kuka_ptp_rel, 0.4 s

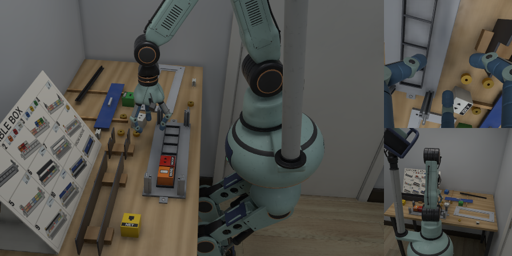R joints -11 6 131 2 35 25, 309 75 887, -4 5 -100, 96 -27 -5, 64, tips 0 -40 146, 35 20 147, -35 20 147. Torso joints 215. Base. Camera 179 1072 1620, 0 -80 -59, -100 -4 6

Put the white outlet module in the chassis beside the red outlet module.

PTP_REL {A1 8.14, A2 2.40, A3 -4.46, A4 2.38, A5 3.23, A6 29.78}
GRIP(63.8)
